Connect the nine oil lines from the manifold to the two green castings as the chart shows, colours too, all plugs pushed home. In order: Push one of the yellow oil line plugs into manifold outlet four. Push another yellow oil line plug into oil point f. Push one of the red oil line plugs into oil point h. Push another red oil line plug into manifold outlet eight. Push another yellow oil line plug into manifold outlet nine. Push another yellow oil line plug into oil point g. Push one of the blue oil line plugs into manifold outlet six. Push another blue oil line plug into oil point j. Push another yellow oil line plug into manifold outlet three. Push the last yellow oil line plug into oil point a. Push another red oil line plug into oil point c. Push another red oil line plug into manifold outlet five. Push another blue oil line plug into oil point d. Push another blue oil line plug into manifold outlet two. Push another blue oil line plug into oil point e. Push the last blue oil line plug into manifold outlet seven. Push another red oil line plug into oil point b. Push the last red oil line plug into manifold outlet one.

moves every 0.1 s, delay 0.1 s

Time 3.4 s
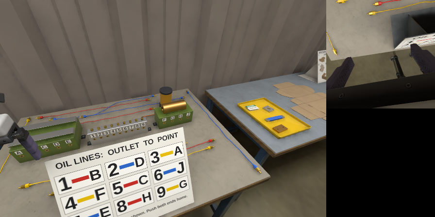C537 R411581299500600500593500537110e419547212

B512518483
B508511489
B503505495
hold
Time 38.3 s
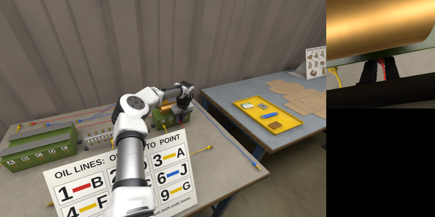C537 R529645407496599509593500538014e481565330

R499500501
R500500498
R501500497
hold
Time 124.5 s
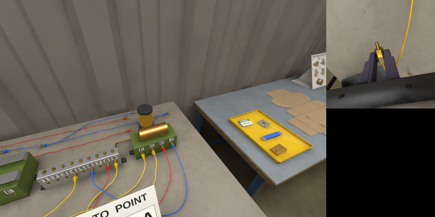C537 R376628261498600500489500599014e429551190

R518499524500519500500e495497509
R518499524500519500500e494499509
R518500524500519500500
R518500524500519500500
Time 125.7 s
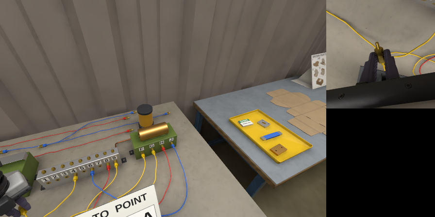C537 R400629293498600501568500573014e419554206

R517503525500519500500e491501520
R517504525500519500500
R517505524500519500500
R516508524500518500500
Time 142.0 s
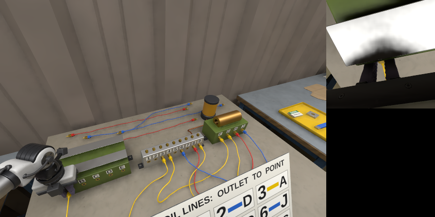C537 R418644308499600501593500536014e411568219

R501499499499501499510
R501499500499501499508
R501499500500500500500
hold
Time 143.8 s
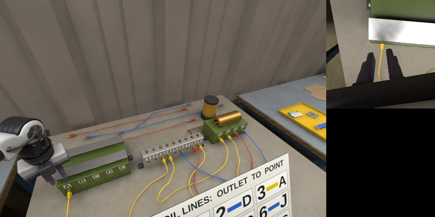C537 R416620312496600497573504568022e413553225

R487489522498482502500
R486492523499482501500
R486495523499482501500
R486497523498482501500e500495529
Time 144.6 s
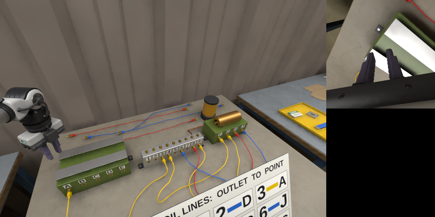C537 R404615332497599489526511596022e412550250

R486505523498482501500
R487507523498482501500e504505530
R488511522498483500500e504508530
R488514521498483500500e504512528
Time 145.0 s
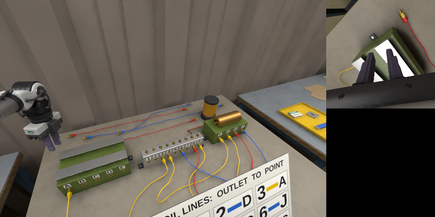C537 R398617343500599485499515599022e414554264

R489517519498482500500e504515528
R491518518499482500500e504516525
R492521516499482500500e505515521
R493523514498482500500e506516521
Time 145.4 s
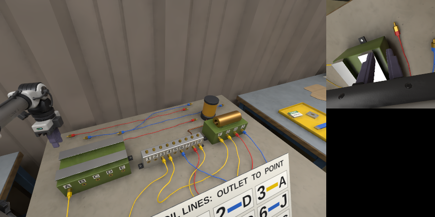C537 R393625351506598483473518595022e416560275

R494525512498482500500
R495526509498483500500
R497524506499489500500
R498520504500495500500
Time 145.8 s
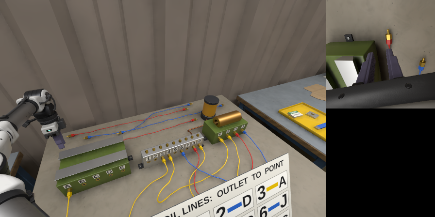C537 R391635355511598482450521584022e418569283

R499512502
hold
R500500500
hold
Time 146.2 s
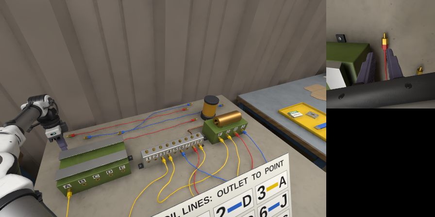C537 R391640356511598482448521583022e418571284

R500501500500501500500
R500509500500505500500
R500518500500510500500
R500525500500512501500
R500526500500511501500
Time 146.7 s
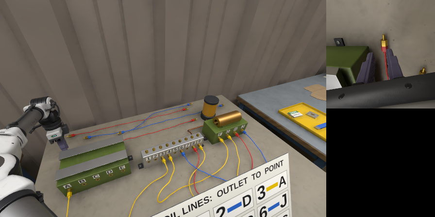C537 R391645356509598481456521587022e418574284

R500521499500507500500e501507501
R500514500500503500500
R500507500
R500503500
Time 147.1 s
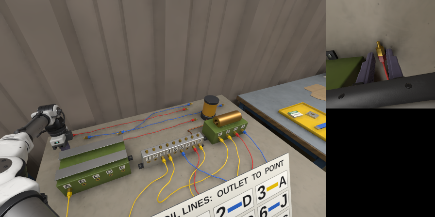C537 R391653356507598480464521591022e418577285

hold
R500500499500500500477
hold
R500501500
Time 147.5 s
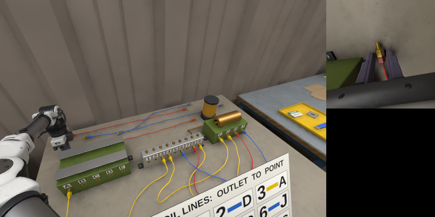C537 R391653356507598480464521591022e418577285

hold
hold
hold
hold
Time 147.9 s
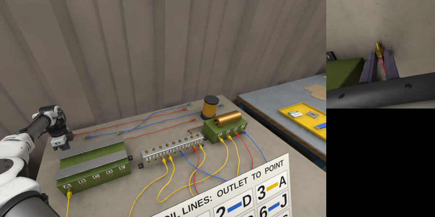C537 R391653356507598480464521591014e418577285

hold
R500488500
R500473500
R499458499501505500500
R500449498502512501500e498468489
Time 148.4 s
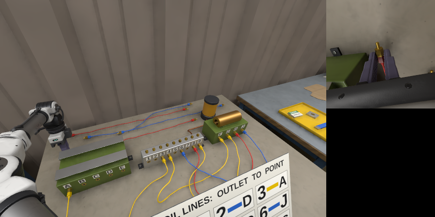C537 R391643356506598481467520592014e418571283

R501445494502515501500e497466486
R502445490501516500500e499466482
R504449483502517499500
R507452476502517500500
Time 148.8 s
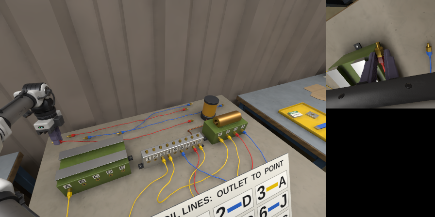C537 R392620351501599483490517598014e416557274

R509458468502517500500
R511464461502517499500e497472453
R513473455501517499500e498478447
R515481451501517499500e495495443
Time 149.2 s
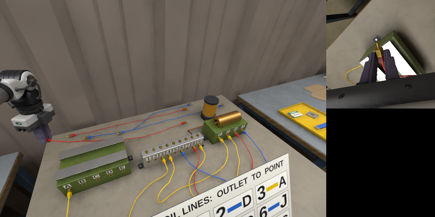C537 R396604335496599487516513598014e415545254

R516489449502517498500
R516495448502517498500
R517499448501517498500
R519501448501517498500e509503443
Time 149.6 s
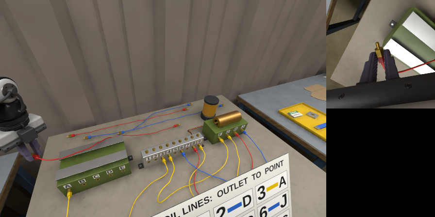C537 R404601310495599492544510589014e415546228

R523503450502516498500e513504443
R528505453502516498500e515508447
R535508463501516498500e513511458
R540512477501516498500e508512474
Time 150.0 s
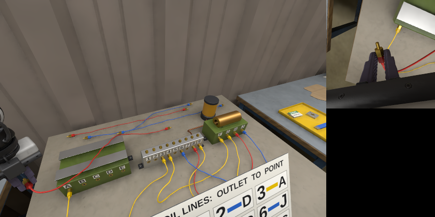C537 R415603293494600495562507578014e421549206

R542515500501516498500e498509496
R542517518501516497500e489508517
R541521529501517497500e483509532
R537526533502517497500e482511538
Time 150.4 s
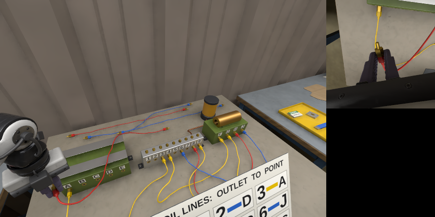C537 R433610298496600498579504561014e417552211

R531534531502517498500
R524541526502516498500
R514548519502513498500
R505551514501510499500e491527518
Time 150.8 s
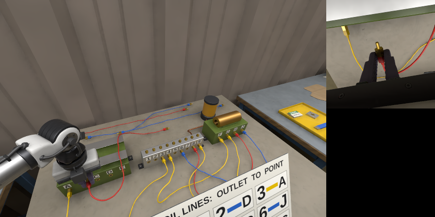C537 R444628309499600500591501541014e410562225

R501546511e494523517
R499536510e495518512
R498521507e497510506
R499508503
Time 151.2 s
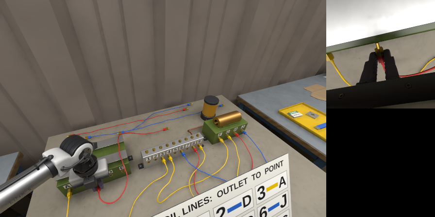C537 R444644313500600501593500537014e408570231

hold
hold
R497500501500501500500
R495500503
R496500506
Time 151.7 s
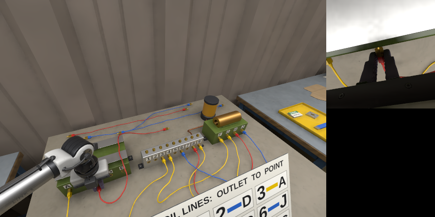C537 R443644314499600501593500536014e408570232

R497500508
R496500508
R496500509
R495500510
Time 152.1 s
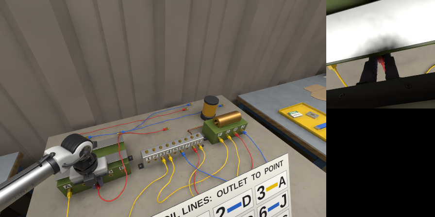C537 R442644317500600500593500536014e408571234

R495500511
R496500508
R498500504
R499500501
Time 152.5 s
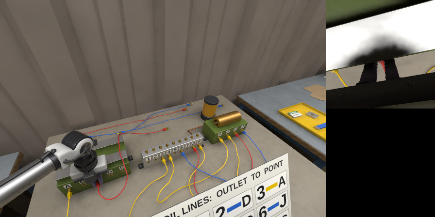C537 R441644318500600499593500536014e408571236

R501499498
R501499497501500500500
hold
hold
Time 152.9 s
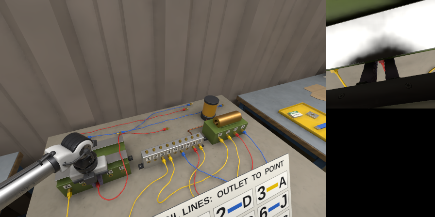C537 R441644317500600501593500536014e408571234

R500499498499500500510
R500499499499500500509
hold
hold
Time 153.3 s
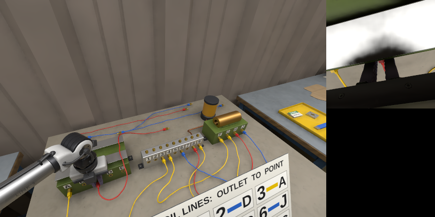C537 R441644318500600501593500536021e408571234

hold
hold
hold
hold
R501488499
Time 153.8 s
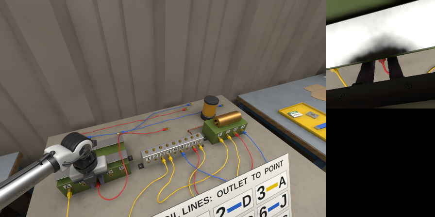C537 R441644317500600500593500536023e408571234

R502474498500501500500e502483495
R503461501500506500500e503477498
R504454505500512500500e503479502
R509457514500515500500e502482514
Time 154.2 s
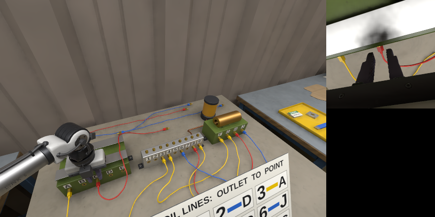C537 R442628318499600501596500527023e409563234

R516465523500516499500e502485528
R525476532499517499500
R530484539500518500500
R533490542500519500500
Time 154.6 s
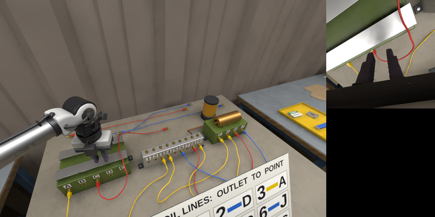C537 R452617331500600501600500502023e410558250

R534494542500518500500e510497555
R534497541500518500500e514497553
R533498541500518500500e517500552
R533499542501518500500e519504550
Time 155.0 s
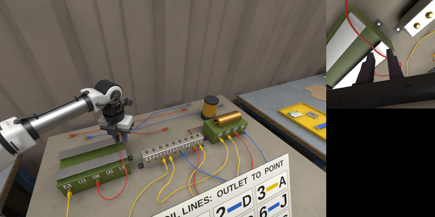C537 R467615349500600500597499475023e416558274

R534500542501518500500e522504548
R534501542501518500500e526504547
R534501542501518500500e529505546
R534503541500518500500e531506543
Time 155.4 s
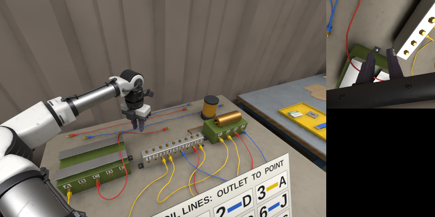C537 R482615367500600500586500449023e427559295

R533507541500518500500e533507540
R533511541501519500500
R532514540501519500500
R530521538501518500500
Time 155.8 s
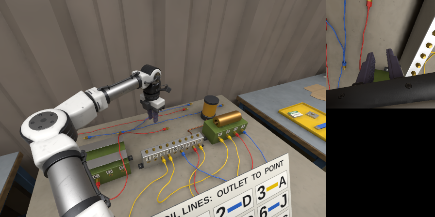C537 R497619385500600499568499427023e443564312

R528528536501518500500e536515527
R523536530501518500500
R518539523501516500500
R510535515501510500500
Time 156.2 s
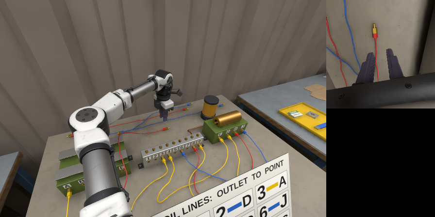C537 R507633398500600499547499412023e457572322

R505526508501505500500
R501514503
hold
hold
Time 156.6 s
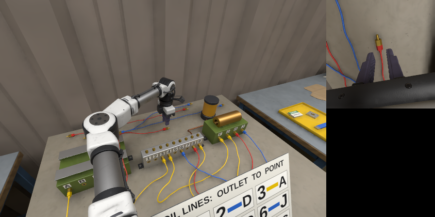C537 R509640400500600500543500410023e459577324

hold
R499509501500502500500
R499519502500503500500e501508500
R500526502501504499500e500510500
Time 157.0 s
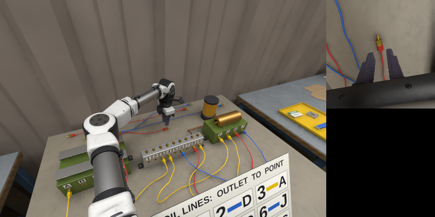C537 R508645400501600500541500409023e460579324

R500527501501504499500
R499523500
R500515500
R500507500
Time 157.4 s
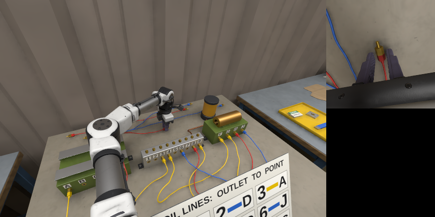C537 R508653400501600501538500407023e460583324

R500502500
hold
R500500500500500500477
hold
hold
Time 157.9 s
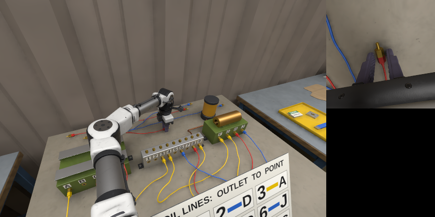C537 R508654400501600501538500407015e460584324

hold
hold
hold
R500488500
R500474500
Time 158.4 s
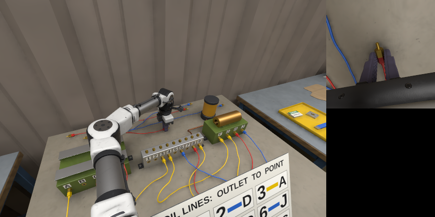C537 R508652400501600501538500407014e460583324

R500460500500496500500
R500452500500492500500e499472499
R500447500500490500500e501470500
R500446500500489500500e503472500
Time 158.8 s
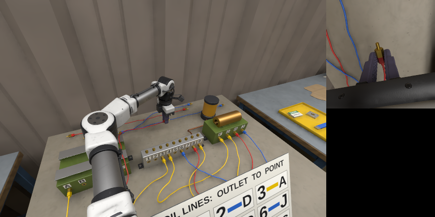C537 R508632400501600501547501412014e459573323

R501447500499488500500e505472498
R502447499499487500500
R505447497500487500500
R509448493500488500500
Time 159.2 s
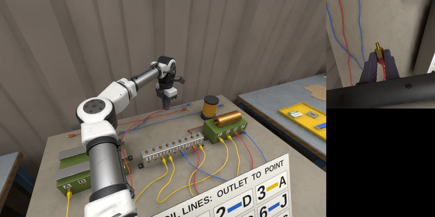C537 R509609400501600501563500422014e461561323

R515451489500488500500e509473497
R520454486500488500500e511472497
R526459482499488500500e513476498
R532465478499488500500e513480498
